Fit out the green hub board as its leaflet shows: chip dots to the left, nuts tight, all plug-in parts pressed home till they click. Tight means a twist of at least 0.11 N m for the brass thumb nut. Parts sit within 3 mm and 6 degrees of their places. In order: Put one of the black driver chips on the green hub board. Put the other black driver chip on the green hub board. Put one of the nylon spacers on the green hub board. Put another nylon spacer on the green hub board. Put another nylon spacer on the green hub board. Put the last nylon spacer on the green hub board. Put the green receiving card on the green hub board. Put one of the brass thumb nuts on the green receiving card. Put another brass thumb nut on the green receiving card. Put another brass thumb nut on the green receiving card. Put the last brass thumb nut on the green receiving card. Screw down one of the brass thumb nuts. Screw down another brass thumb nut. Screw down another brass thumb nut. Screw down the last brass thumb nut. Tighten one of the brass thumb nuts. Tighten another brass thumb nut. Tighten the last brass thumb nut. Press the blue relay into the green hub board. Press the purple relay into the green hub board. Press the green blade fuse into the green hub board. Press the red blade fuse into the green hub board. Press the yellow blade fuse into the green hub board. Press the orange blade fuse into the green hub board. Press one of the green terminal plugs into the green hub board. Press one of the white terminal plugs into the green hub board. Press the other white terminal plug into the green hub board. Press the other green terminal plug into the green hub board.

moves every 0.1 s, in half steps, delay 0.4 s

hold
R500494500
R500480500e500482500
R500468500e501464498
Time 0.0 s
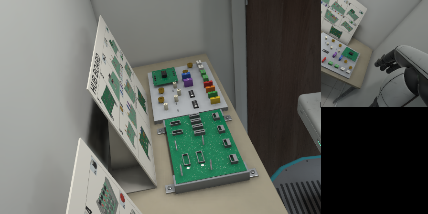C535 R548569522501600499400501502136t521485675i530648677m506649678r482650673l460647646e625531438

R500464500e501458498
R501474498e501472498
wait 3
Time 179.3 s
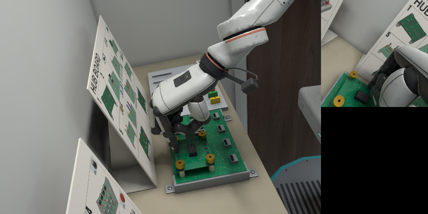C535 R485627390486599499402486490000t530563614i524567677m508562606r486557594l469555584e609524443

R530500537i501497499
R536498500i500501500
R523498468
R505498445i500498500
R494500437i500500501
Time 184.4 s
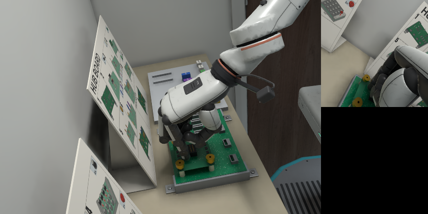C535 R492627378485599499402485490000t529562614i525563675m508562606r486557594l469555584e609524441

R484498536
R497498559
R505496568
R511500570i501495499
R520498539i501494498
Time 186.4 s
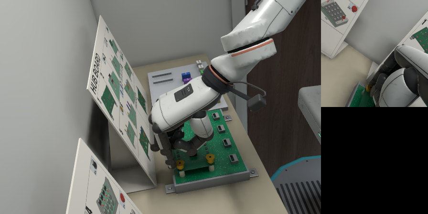C535 R487627379486599498402486490000t530563614i524572678m508562606r486557594l469555584e608524441

R500500436i500498499
R493498428i499504502
R480500461i499506502
R474498500i499503501
R483498537i499503501
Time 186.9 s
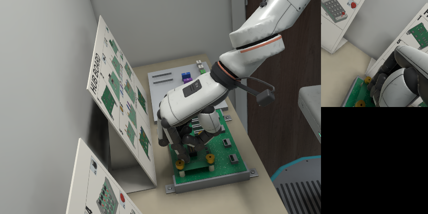C535 R492627375486599499402486490000t530563614i526560674m508562606r486557594l469555584e608524440

R497498559
R503496569i500498499
R509500572i501492498
R521498537i502490497
R527498501i500498500
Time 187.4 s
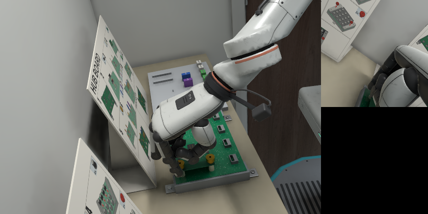C535 R487627372486599498402486489000t530563614i524570677m508562606r486557594l469555584e605525438

R519500469i500501500
R505500445
R498500435
R492496430i499503501
R479498463i499504501
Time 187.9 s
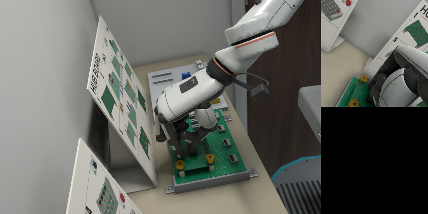C535 R491627381486599498402485490000t530563614i525566676m508562606r486557594l469555584e610524442

R474500500i499503501
R484498536i500502501
R497498559
R503496569i499503501
R509500579
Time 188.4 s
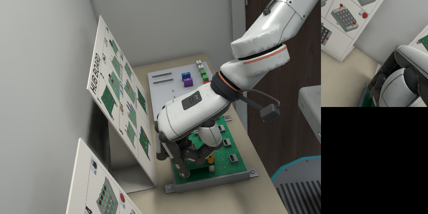C535 R489627368486599499402486490000t529562614i525564675m508562606r486557594l469555584e603525436

R524500547i500494498
R527498504i500498499
R519500467
R507498444
R498498435
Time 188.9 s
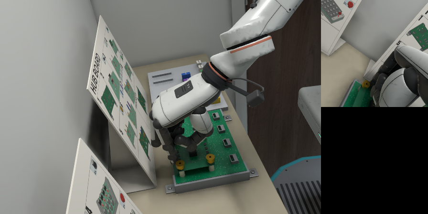C535 R488627382486599498402486490000t530563614i524569677m508562606r486557594l469555584e610524442

R491498431i499508503
R479500465
R474500500i500503501
R484496536i500501500
R497498559
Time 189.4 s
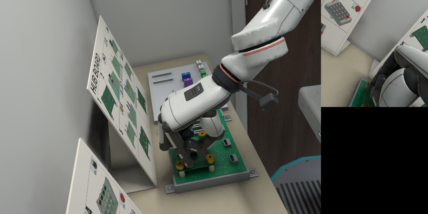C535 R491627371486599499402486490000t529562614i525564675m508562606r486557594l469555584e606525438

R505496568i500498499
R511500570i500496499
R521498537i500495499
R526498503i500498499
R519498469i500497499
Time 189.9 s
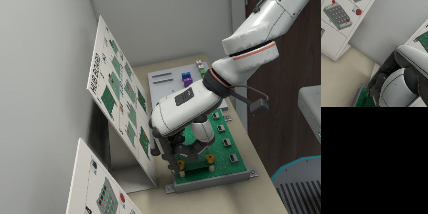C535 R487627375486599499402486489000t530563614i524577679m508562606r486557594l469555584e607525440

R507500447
R498500435
R493498428i499508503
R482500462i498509503
R474500500i500503501
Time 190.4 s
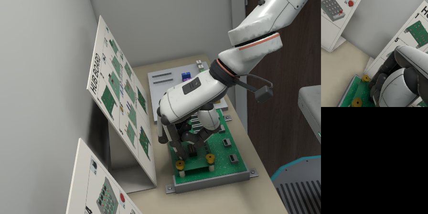C535 R491627378486599499402486490000t530563614i525565676m508562606r486557594l469555584e609524441

R483498537i500501500
R497496559i500499500
R504496562i500498499
R507500562i500496499
R507500536
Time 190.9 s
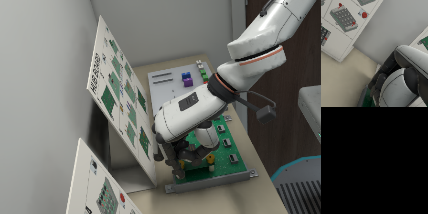C535 R487627369486599499402486490000t530563614i524569677m508562606r486557594l469555584e604525437

R504498511i501496499
Ri501496499
hold
R503498502
R517496504
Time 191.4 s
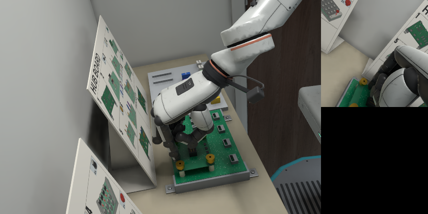C535 R488627381486599498402486490000t530563614i524572678m508562606r486557594l469555584e608524442

R531496499
R524496473
R507498447
R494500437
R486498438
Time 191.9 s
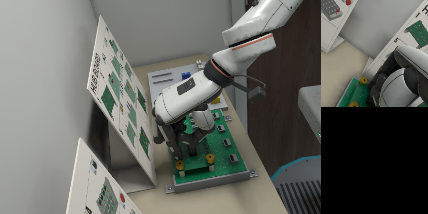C535 R490627381486599499402486490000t530563614i525567677m508562606r486557594l469555584e611524443

R473498466i499506502
R469500503
R482498539
R497498559i500501500
R506496566
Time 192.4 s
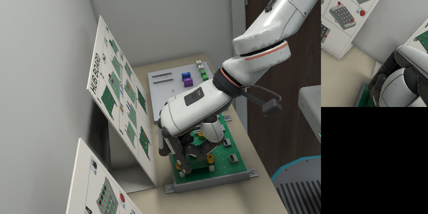C535 R490627368486599499402486490000t530563614i525566676m508562606r486557594l469555584e604525436

R513500570i500496499
R531500538i500496499
R537498499i499501500
R523498468
R505498445
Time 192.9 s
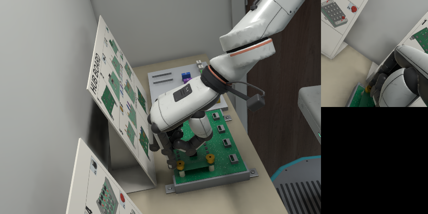C535 R487627379486599499402486490000t530563614i525569677m508562606r486557594l469555584e608524441

R493500438
R486498440i500502501
R475500470
R471500505i500501501
R481498536i499503501
